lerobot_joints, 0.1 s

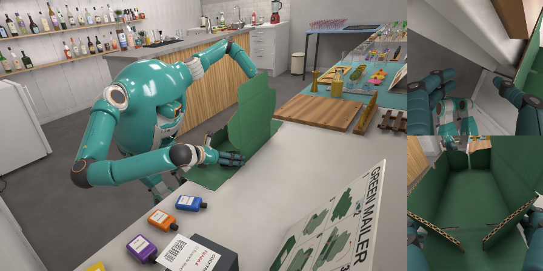R joints 65 63 -32 105 116 -55 34, 504 -73 831, 2 88 -47, 100 -1 1, 126, tips 0 -92 134, 12 82 141, -12 80 142. L joints 124 120 -127 120 -40 32 -80, 414 344 769, 32 -60 -74, 34 -65 68, 61, tips 0 38 145, 12 -40 146, -12 -40 147. Torso joints 343. Base. Camera 979 -674 1326, -61 64 -47, 76 64 -11
{"right_j1.pos": 64.5, "right_j2.pos": 63.5, "right_j3.pos": -32.3, "right_j4.pos": 105.4, "right_j5.pos": 116.4, "right_j6.pos": -54.7, "right_j7.pos": 34.4, "right_grip.pos": 100, "right_thumb_x.pos": 0.0, "right_thumb_y.pos": -91.9, "right_thumb_z.pos": 133.6, "right_index_x.pos": 11.5, "right_index_y.pos": 81.5, "right_index_z.pos": 140.9, "right_middle_x.pos": -11.5, "right_middle_y.pos": 80.4, "right_middle_z.pos": 142.3, "left_j1.pos": 123.7, "left_j2.pos": 119.6, "left_j3.pos": -127.0, "left_j4.pos": 119.7, "left_j5.pos": -39.6, "left_j6.pos": 32.0, "left_j7.pos": -79.8, "left_grip.pos": 49, "left_thumb_x.pos": 0.0, "left_thumb_y.pos": 38.2, "left_thumb_z.pos": 145.1, "left_index_x.pos": 11.5, "left_index_y.pos": -40.4, "left_index_z.pos": 146.4, "left_middle_x.pos": -11.5, "left_middle_y.pos": -40.0, "left_middle_z.pos": 146.8, "t1.pos": 343.4, "forward.pos": 0.0, "left.pos": 0.0, "turn_left.pos": 0.0}

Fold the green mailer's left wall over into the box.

{"right_j1.pos": 64.6, "right_j2.pos": 63.2, "right_j3.pos": -32.6, "right_j4.pos": 105.3, "right_j5.pos": 116.2, "right_j6.pos": -54.5, "right_j7.pos": 34.5, "right_grip.pos": 100, "right_thumb_x.pos": 0.0, "right_thumb_y.pos": -80.8, "right_thumb_z.pos": 139.9, "right_index_x.pos": 11.5, "right_index_y.pos": 73.7, "right_index_z.pos": 144.3, "right_middle_x.pos": -11.5, "right_middle_y.pos": 68.7, "right_middle_z.pos": 147.4, "left_j1.pos": 123.0, "left_j2.pos": 123.1, "left_j3.pos": -118.8, "left_j4.pos": 124.3, "left_j5.pos": -45.0, "left_j6.pos": 34.4, "left_j7.pos": -71.1, "left_grip.pos": 52, "left_thumb_x.pos": 0.0, "left_thumb_y.pos": 41.9, "left_thumb_z.pos": 145.2, "left_index_x.pos": 11.5, "left_index_y.pos": -40.6, "left_index_z.pos": 146.4, "left_middle_x.pos": -11.5, "left_middle_y.pos": -40.1, "left_middle_z.pos": 146.8, "t1.pos": 343.4, "forward.pos": -0.1, "left.pos": 0.0, "turn_left.pos": 0.0}
